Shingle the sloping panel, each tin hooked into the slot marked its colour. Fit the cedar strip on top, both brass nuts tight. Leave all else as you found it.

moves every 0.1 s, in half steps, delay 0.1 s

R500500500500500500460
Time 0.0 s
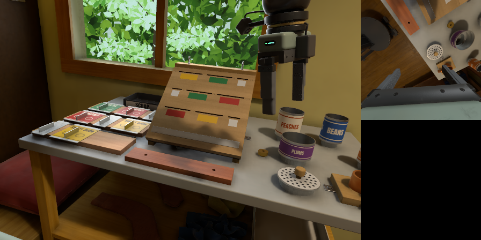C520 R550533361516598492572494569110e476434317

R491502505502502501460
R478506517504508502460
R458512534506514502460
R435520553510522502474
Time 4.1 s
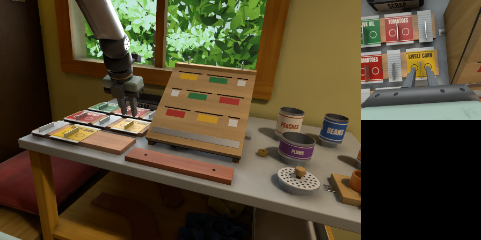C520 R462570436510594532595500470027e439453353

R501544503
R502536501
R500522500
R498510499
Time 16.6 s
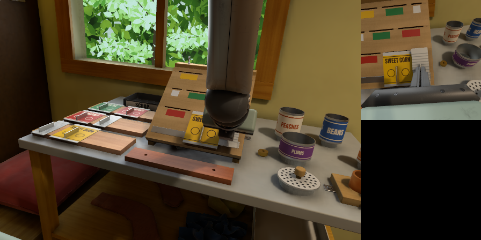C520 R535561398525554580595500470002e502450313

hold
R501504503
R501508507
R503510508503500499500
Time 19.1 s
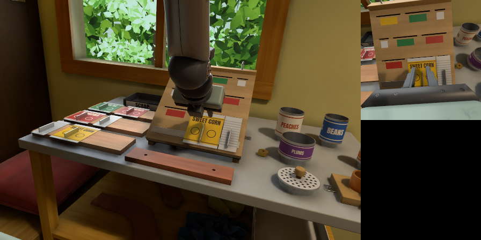C520 R513552410524563574595500469026e481439321

R417478559485500505500
R416478560485498505500
R420482562485500505500
R421490565485500505500
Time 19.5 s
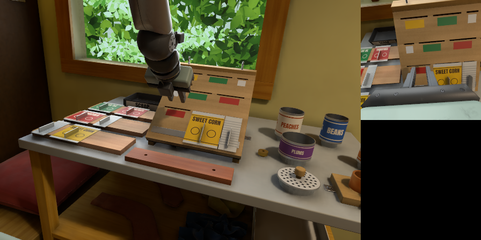C520 R495548423521571567595500470026e463437329

R421502569485500505500
R428512574485500505500
R433522578483500504500
R439532579482500506500
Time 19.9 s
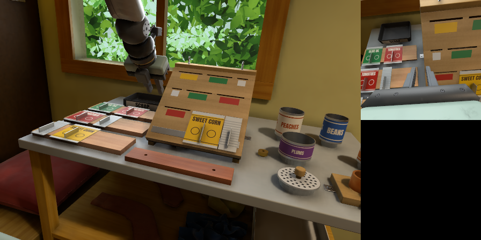C520 R479549439518580558595500470026e446443342

R443538578484500506500
R448540578485500505500
R445540579485500505500
R445542579485500505500
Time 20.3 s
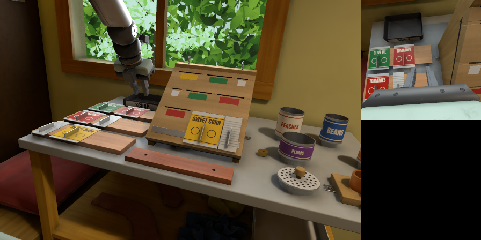C520 R466557456515587547595500470026e437458357

R454544570485500505500
R461544557488500504500
R474540541492500503500
R487532521
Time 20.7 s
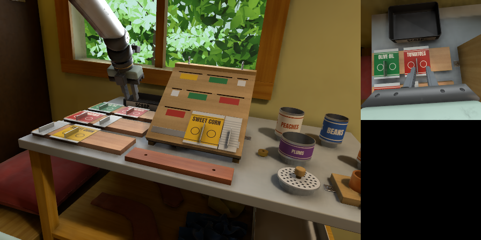C520 R456567470513592537595499469026e435477368

R495520507
hold
hold
hold
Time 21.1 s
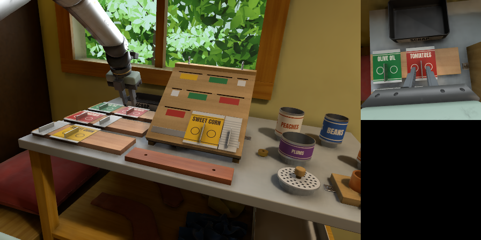C520 R455570471512592537595500469026e435479368

R502508501
R503516503
R503526503
R502532501
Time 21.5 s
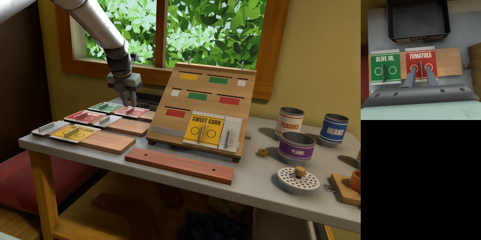C520 R455573472512592537595500469026e435481369

R500526500
R500516500
R500508500
hold
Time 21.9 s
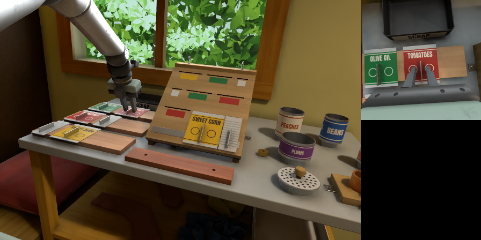C520 R455578472512592537595500469026e435483370

hold
R500498500500500500474
hold
R500500500
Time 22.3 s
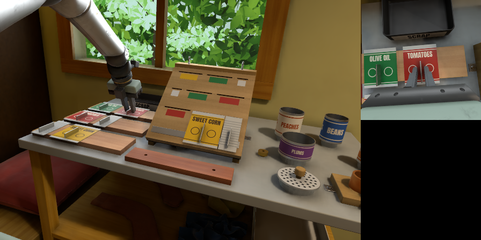C520 R455578472512592537595500469002e435483370

hold
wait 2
R500484500
R501466498
R504448480505500498500
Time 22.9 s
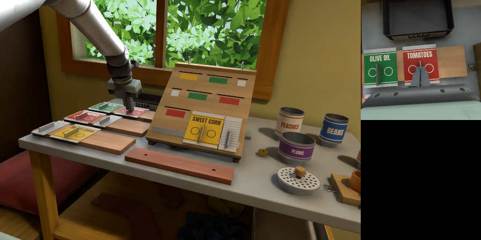C520 R455575472512592537595500469002e435481369

R506440459512500496500
R508440434520500493500
R513450417525500493500
R513456406527500492500
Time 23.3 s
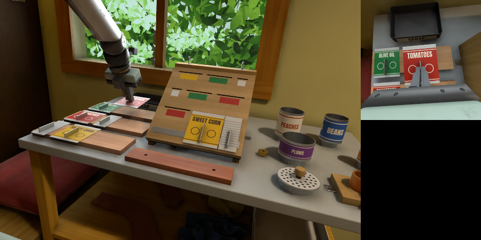C520 R457563461515587547595500470002e433459357

R515462402526500489500
R517466401526500489500
R527470403525500491500
R542480405525500493500
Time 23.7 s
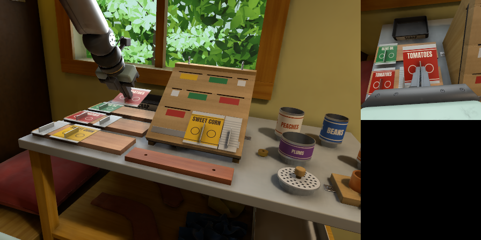C520 R461554440520574565595500470002e433443342

R553492409522500494500
R566502419518500494500
R573510429515500495500
R580518434513500495500
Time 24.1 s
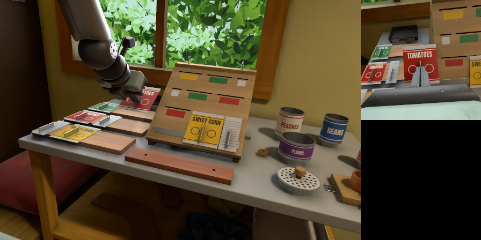C520 R474553421524562575595500470002e444438336

R582524439510500496500
R573530455510500498500
R559532473508500497500
R538530492
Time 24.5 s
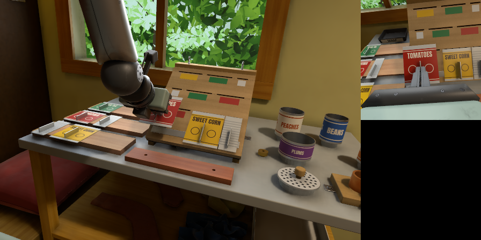C520 R490558410525555580595500470002e456442340

R517522505
R506512507500502500500
hold
hold
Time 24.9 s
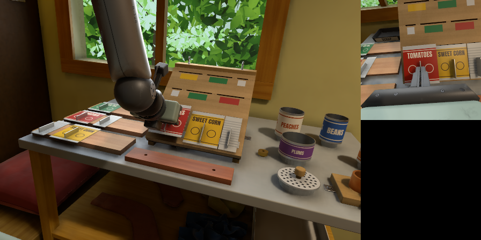C520 R494562410526554580595500470002e458445343

hold
R500504504
R501508507
R501510507502498501500
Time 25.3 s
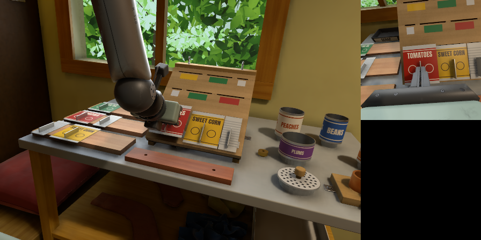C520 R494563411526554580595500470002e458446344

R502510505
R503514508503500499500
R502516510
R501510507503500499500
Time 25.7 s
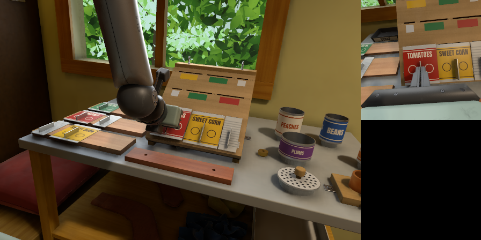C520 R495566413526552581595500470002e459449347

hold
hold
R500500500500500500518
hold
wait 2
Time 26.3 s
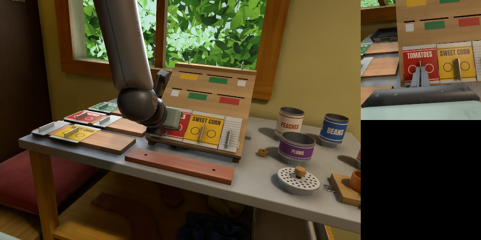C520 R495567413526552582595500470007e459450347

hold
hold
R499498497
R498488490
R492476482499502502540
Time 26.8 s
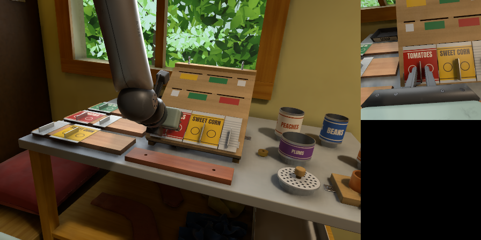C520 R495566412526552582595500470020e459449346

R486470477495508513540
R481472477489514526540
R478482486484520539521
R476494494481526551500
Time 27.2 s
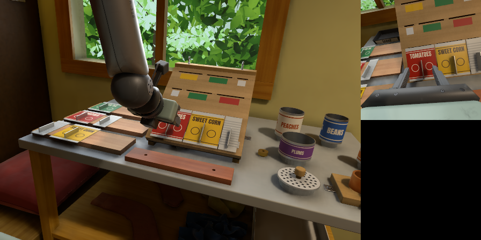C520 R492560408524559577592511462074e458440336

R474500500480530554500
R473502502478532554500
R471502503475540550500
R474500500473548543500
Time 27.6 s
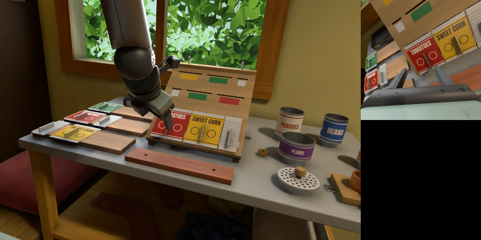C520 R486560408513578561570536438074e464436328

R478502500476548527500
R483502499479544513500
R487500501480542502500e414504534
R493500497480542496500e407510535
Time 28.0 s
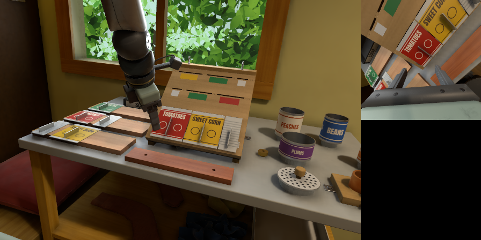C520 R481560408516590541537533413074e452436332

R493500497480544492500e407518537
R491498496478546491500
R493496497478546491500
R491498496478546491500
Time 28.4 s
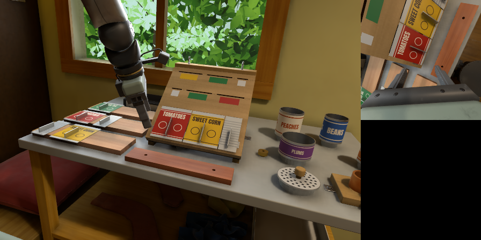C520 R480560407531593518506517402074e434441340

R489498495480542492500
R489498495483538493500
R493498497487530495500
R494500498491518496500
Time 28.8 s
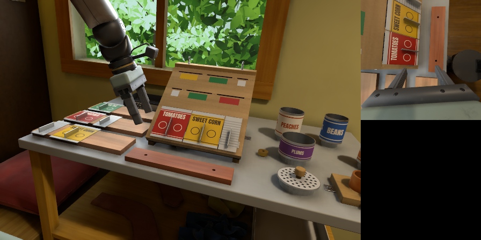C520 R477559406539592494477504403074e427448346

R496500498494510498500
hold
hold
B499500500
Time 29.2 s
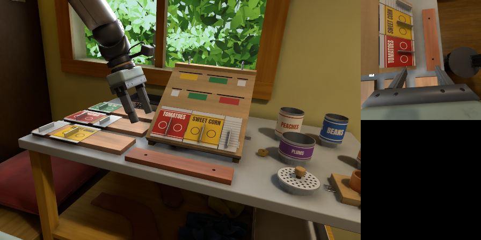C520 R477559406539591488470501405074e426449347

B492500500
B478500500
B463500500
B451500500
